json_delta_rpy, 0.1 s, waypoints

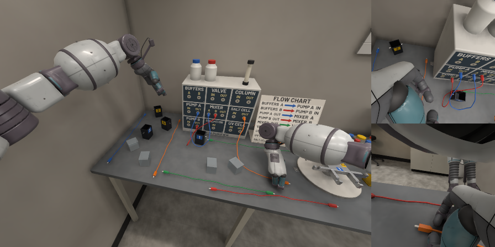R 566 -486 798, -17 -32 -93, -86 51 -1, 6, tips 25 39 133, 26 78 135, 8 54 92. L 867 56 1136, -50 -53 -69, -82 2 58, 7, tips 24 -39 133, 26 -78 135, 9 -54 93. Base. Camera 222 -6 1414, 81 -6 -58, -7 -100 0

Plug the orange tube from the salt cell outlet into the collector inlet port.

{"right": {"position": {"x": -0.2, "y": -0.3, "z": -2.8}, "grip": 0.06, "thumb": {"thumb_x": -0.8, "thumb_y": -0.6, "thumb_z": 0.0}, "index": {"index_x": -0.2, "index_y": 0.3, "index_z": 0.3}, "middle": {"middle_x": 0.5, "middle_y": 0.0, "middle_z": 0.6}}, "left": {"position": {"x": 0.0, "y": -0.5, "z": -0.6}, "rotation": {"roll": 0.2, "pitch": 0.0, "yaw": 0.4}, "thumb": {"thumb_x": 0.1, "thumb_y": -0.1, "thumb_z": 0.0}, "index": {"index_x": -0.3, "index_y": -0.9, "index_z": 0.0}, "middle": {"middle_x": 0.0, "middle_y": 0.6, "middle_z": -0.6}}}
